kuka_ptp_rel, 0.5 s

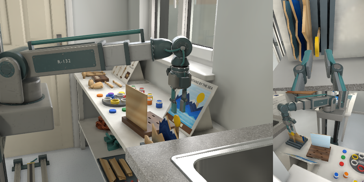R joints 22 97 67 59 0 -97 -110, 589 -220 204, 0 0 -100, 100 -4 0, 22. Torso joints 613. Camera 101 -1089 562, 33 90 -28, 94 -35 0

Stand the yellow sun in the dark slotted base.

PTP_REL {A1 -0.09, A2 -4.13, A3 0.2, A4 0.2, A5 0.00, A6 4.12, A7 0.09}
